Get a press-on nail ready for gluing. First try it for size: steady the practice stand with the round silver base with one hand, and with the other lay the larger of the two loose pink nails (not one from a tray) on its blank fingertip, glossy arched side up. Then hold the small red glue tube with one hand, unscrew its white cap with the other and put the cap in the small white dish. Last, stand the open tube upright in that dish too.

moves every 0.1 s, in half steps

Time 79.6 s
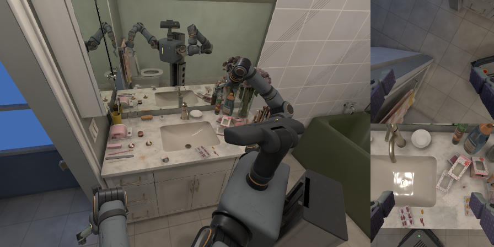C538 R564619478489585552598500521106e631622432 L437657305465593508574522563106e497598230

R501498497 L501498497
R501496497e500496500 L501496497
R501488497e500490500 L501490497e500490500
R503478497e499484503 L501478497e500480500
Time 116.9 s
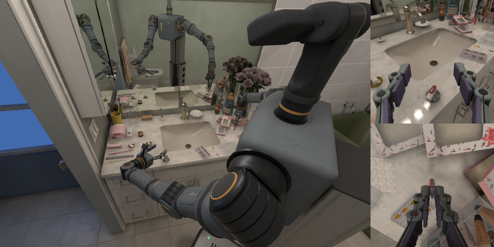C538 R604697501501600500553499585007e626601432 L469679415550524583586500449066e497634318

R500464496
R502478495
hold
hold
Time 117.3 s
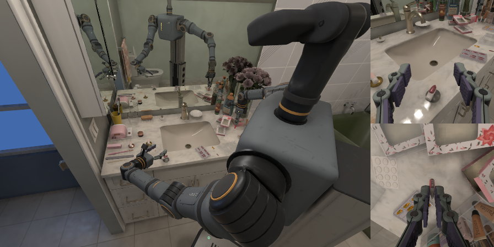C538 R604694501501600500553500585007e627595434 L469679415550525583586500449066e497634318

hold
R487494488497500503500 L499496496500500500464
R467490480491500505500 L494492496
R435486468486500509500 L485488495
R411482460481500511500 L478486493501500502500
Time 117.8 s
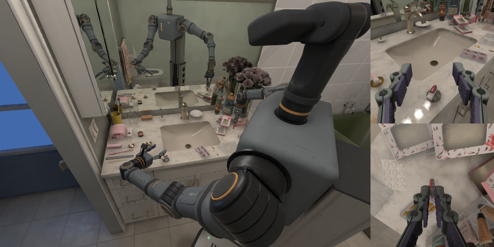C538 R600693498498600496553505585007e627596434 L468679414550525583586500449058e497634318

R390478455479498512500 L474484493
R382474456479496512500 L473482491501498502500
R377472460481496511500 L473480491
R376472465483496511500 L473480491499498503500
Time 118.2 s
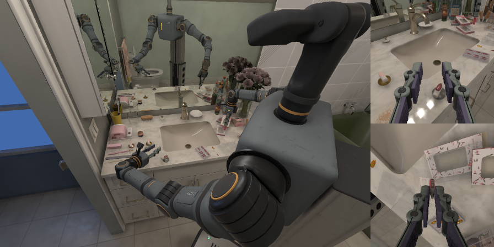C538 R580689491492598483551519584007e622605433 L463676413549525584586501450030e494632317

R375470467484494510500 L473480491
R373470468486492507500 L474480493
R374470470488492507500 L474480493
R374472470489494506500 L473478491500498500500
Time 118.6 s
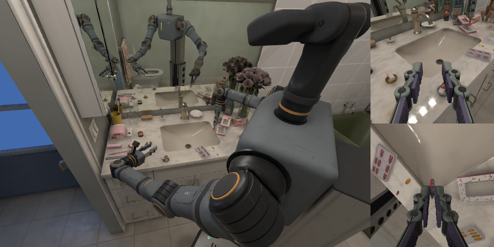C538 R558685485488596474547529584007e609616433 L458673412548526584586501450030e491631317

R374472472493494505500 L473478491501498502500
R376470469495492504500 L473476491
R376468469495492504500 L476476492501498502500
R375470467497492503500 L476478492
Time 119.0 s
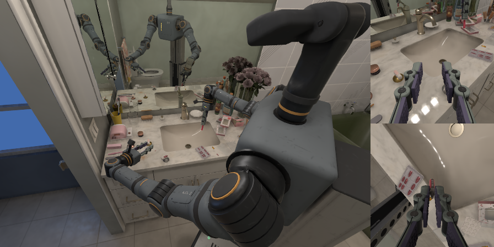C538 R538681481487594469543533584007e592622432 L454670411547526584587502451030e488629316

R377470466497492503500 L476478492
R378470464499492503500 L474476493501498502500
R379466461501490502500 L476476492
R380466457502490499500 L478476491
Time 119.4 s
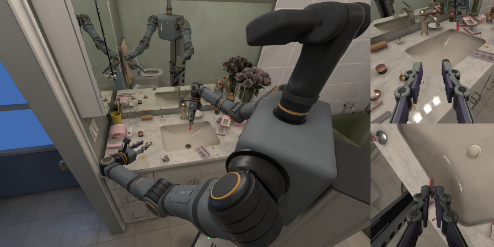C538 R517676475487593467538536585007e573624430 L449667411546527585587502452030e486628316

R381464454504490499500 L478476491500498500500
R384462451506490498500 L476474492
R385460448506488500500 L476474494498498501500
R388458445508488499500 L477472496501498502500
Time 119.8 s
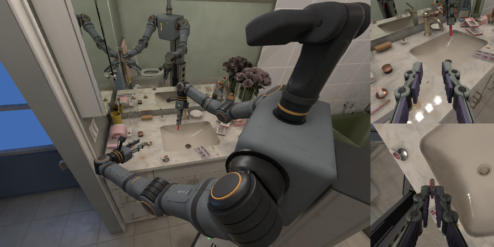C538 R493669466491594468532533589007e556620425 L444662410545527585588502453030e483625316

R391456442510486498500 L479474495501496502500
R393454441512486498500 L482474496
R396450436512486498500 L482472498500496500500
R399448435514486497500 L483470500500496500500
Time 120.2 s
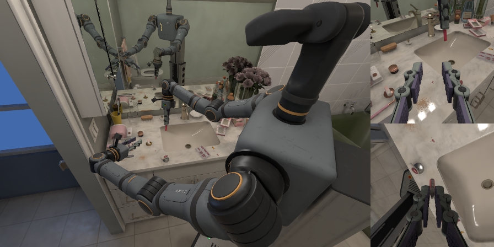C538 R476663457494596472526528592007e540614419 L440659410543528586589503454030e482624316

R404444431516484498500 L484470504500494500500
R407442428518482498500 L486470509500494500500
R412440424521482499500 L492472514501494497500
R417438424523482498500 L498474518500494496500
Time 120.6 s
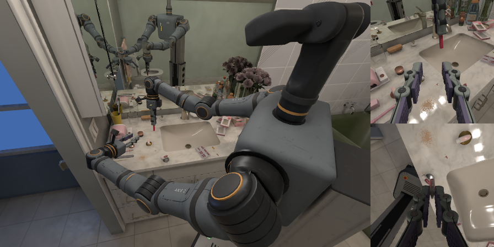C538 R457652443499599483515517597007e528604410 L437654411540527587590503457030e481623316

R423436424523482500500 L504478522500494496500
R433438427523482500500 L506480523501494497500
R448448440519486499500 L509486518501496497500
R467462457515490499500 L509490512501496497500
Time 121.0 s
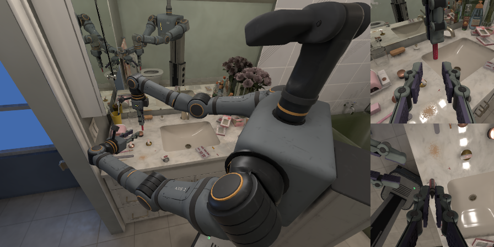C538 R444642430500600497505503600007e519595401 L437651415538526589592501460030e481622318

R487478477
R498490490
R506498498501500502500
hold
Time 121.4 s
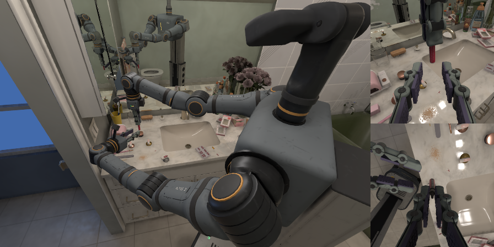C538 R442640427501600500503500600007e518592399 L437650416538525589592500461030e482622319

hold
hold
hold
hold
R508498499
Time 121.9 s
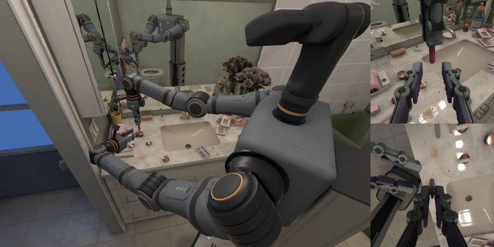C538 R442640427500600500503500600007e518593398 L437650416538525589592500461030e482622318

R511498500 L506496498
hold
hold
hold
L508500505
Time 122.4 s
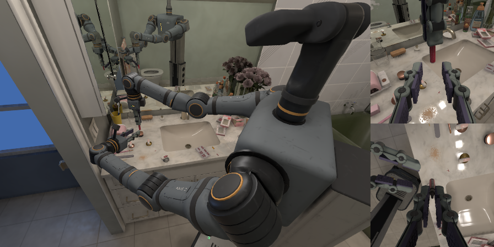C538 R442640428500600500503500600007e518594398 L437650416538525589592500461030e482622318

L513502512
L520504525
L522506532498500501500
L521506535
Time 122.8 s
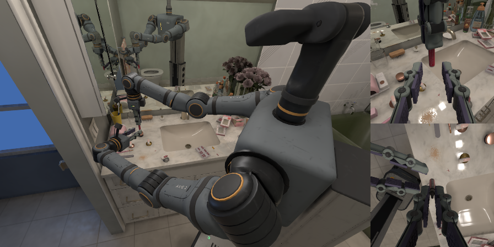C538 R442640428500600500503500600007e518594398 L439651420538525589592500461030e482621321

L519506529
L514502520
L510502511
L508498504
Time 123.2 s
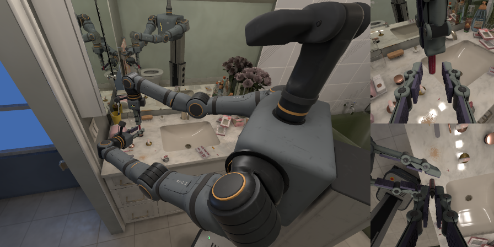C538 R442640428500600500503500600007e518594398 L441653425538526589592500461030e482617324

hold
L506496498
hold
L506496498500500500470
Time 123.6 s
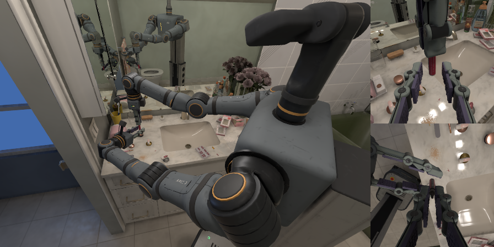C538 R442640428500600500503500600007e518594398 L441653426538526589592500461030e482617325

L505496496
hold
hold
hold
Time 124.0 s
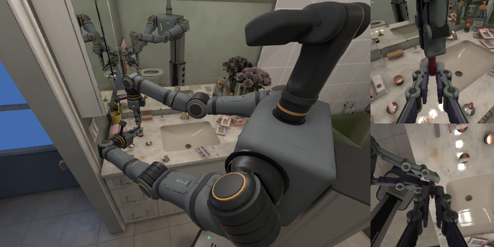C538 R442640428500600500503500600007e518594398 L441653426538526589592500461009e482617325

hold
hold
hold
R506498498500480500500
R506498498500456500500
